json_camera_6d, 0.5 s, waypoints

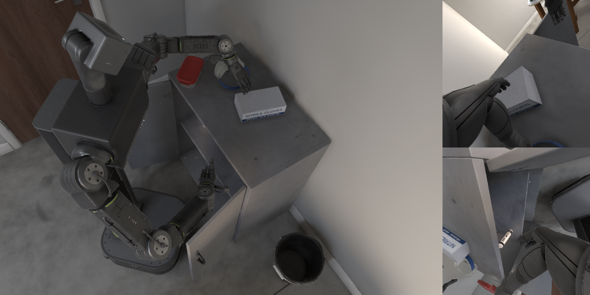R -39 69 1444, 6 -92 38, -4 38 92, 81, tips 13 -10 103, 18 89 104, 3 90 105, -11 90 102, -24 88 86. L 68 -296 1595, 4 40 92, -59 -73 34, 81, tips 13 31 89, 18 -110 90, 4 -110 91, -10 -111 88, -26 -105 71. Camera 2223, 5 -51 -86
{"right": {"position": [-0.039, 0.069, 1.444], "rotation": [0.997, 0.071, 0.012, -0.038, 0.382, 0.924], "gripper": 0.081, "thumb": [0.013, -0.010, 0.103], "index": [0.018, 0.089, 0.104], "middle": [0.003, 0.090, 0.105], "ring": [-0.011, 0.090, 0.102], "little": [-0.024, 0.088, 0.086]}, "left": {"position": [0.068, -0.296, 1.595], "rotation": [-0.810, 0.548, -0.208, -0.585, -0.735, 0.343], "gripper": 0.081, "thumb": [0.013, 0.031, 0.089], "index": [0.018, -0.110, 0.090], "middle": [0.004, -0.110, 0.091], "ring": [-0.010, -0.111, 0.088], "little": [-0.026, -0.105, 0.071]}}

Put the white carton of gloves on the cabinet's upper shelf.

{"right": {"position": [-0.039, 0.069, 1.444], "rotation": [0.998, 0.070, 0.012, -0.038, 0.381, 0.924], "gripper": 0.081, "thumb": [0.013, -0.010, 0.103], "index": [0.018, 0.089, 0.104], "middle": [0.003, 0.090, 0.105], "ring": [-0.011, 0.090, 0.102], "little": [-0.024, 0.088, 0.086]}, "left": {"position": [0.183, -0.246, 1.574], "rotation": [-0.951, 0.300, -0.074, -0.301, -0.847, 0.438], "gripper": 0.081, "thumb": [0.013, 0.031, 0.089], "index": [0.018, -0.110, 0.089], "middle": [0.004, -0.110, 0.091], "ring": [-0.010, -0.111, 0.088], "little": [-0.026, -0.105, 0.069]}}
